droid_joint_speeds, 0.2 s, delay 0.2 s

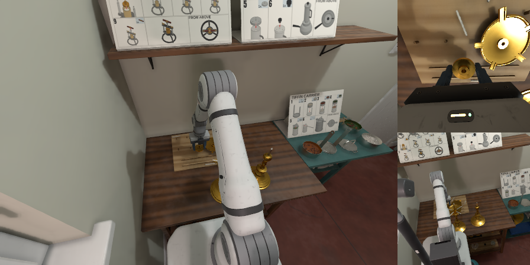R joints -1 48 101 1 31 -2, 607 13 77, 0 1 -100, 4 -100 -1, 55. Torso joints 570. Base. Camera 4 135 823, 69 -14 -71, -19 -98 0

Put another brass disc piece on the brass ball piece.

[0.38, -0.38, 0.22, 0.00, 0.16, -0.38, 0.63, 0.000, 0.000, 0.000, 0.00]
